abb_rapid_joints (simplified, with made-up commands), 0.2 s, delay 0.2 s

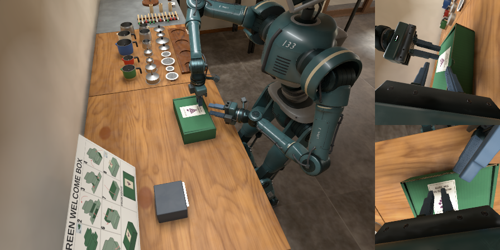R joints 102 33 -125 113 -87 62 -103, 381 -137 890, -6 -1 -100, 3 100 -1, 18. L joints 10 27 -73 114 118 32 -5, 342 -74 884, 73 -67 -9, -13 0 -99, 40. Torso joints 423. Base. Camera 692 709 1685, -19 -66 -73, -95 30 -2
T_ROB_R: MoveAbsJ [102.4,33.3,-124.6,112.9,-87.0,61.9,-103.3], v10, fine, tool0;
T_ROB_R: g_MoveTo 18.3;
T_ROB_L: MoveAbsJ [9.6,27.2,-73.0,114.4,118.1,32.4,-4.8], v10, fine, tool0;
T_ROB_L: g_MoveTo 40.1;
Set_torso [423.3];
Set_base [0.0,0.0,0.0];

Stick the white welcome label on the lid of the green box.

T_ROB_R: MoveAbsJ [110.1,48.7,-125.4,117.6,-86.2,67.2,-114.2], v400, fine, tool0;
T_ROB_R: g_MoveTo 40.0;
T_ROB_L: MoveAbsJ [11.4,38.1,-72.5,127.7,129.4,35.9,-10.0], v300, fine, tool0;
T_ROB_L: g_MoveTo 40.4;
